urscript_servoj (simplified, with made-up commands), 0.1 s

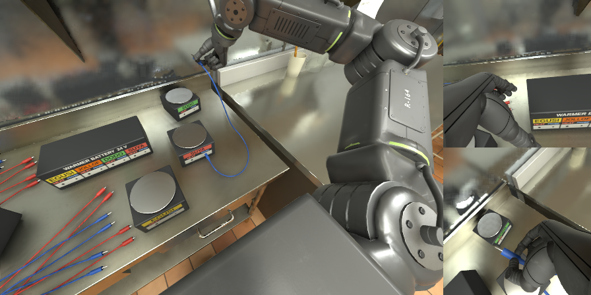R joints 116 60 -97 105 86 -72 133, 575 -225 340, 40 69 -60, 42 -72 -55, 0, tips 16 29 91, 15 47 92, 5 37 53, -8 36 47, -18 35 43. L joints 114 80 -116 103 85 -37 57, 561 361 211, 20 -50 -84, -94 -34 -3, 81, tips 13 10 103, 18 -89 104, 3 -90 105, -11 -90 102, -24 -88 86. Torso joints 789. Base. Head -30 51. Camera 119 -38 553, 54 -32 -78, -51 -86 0
right: servoj([2.0283, 1.0415, -1.6903, 1.8258, 1.5081, -1.2600, 2.3265])
right: rq_move(254)
right: set_thumb([0.016, 0.029, 0.091])
right: set_index([0.015, 0.047, 0.092])
right: set_middle([0.005, 0.037, 0.053])
right: set_ring([-0.008, 0.036, 0.047])
right: set_little([-0.018, 0.035, 0.043])
left: servoj([1.9845, 1.3991, -2.0305, 1.8004, 1.4805, -0.6529, 0.9914])
left: rq_move(0)
left: set_thumb([0.013, 0.010, 0.103])
left: set_index([0.018, -0.089, 0.104])
left: set_middle([0.003, -0.090, 0.105])
left: set_ring([-0.011, -0.090, 0.102])
left: set_little([-0.024, -0.088, 0.086])
set_torso([0.789])
set_base([0.000, 0.000, 0.0000])
set_head([-0.5303, 0.8941])

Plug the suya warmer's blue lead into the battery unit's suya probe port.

right: servoj([2.0079, 0.9459, -1.8769, 1.8018, 1.4609, -1.2618, 2.4500])
right: rq_move(255)
right: set_thumb([0.016, 0.038, 0.087])
right: set_index([0.017, 0.039, 0.087])
right: set_middle([0.005, 0.038, 0.053])
right: set_ring([-0.009, 0.036, 0.048])
left: servoj([1.9828, 1.3993, -2.0315, 1.8004, 1.4803, -0.6502, 0.9910])
set_torso([0.790])
set_base([0.000, 0.000, 0.0001])
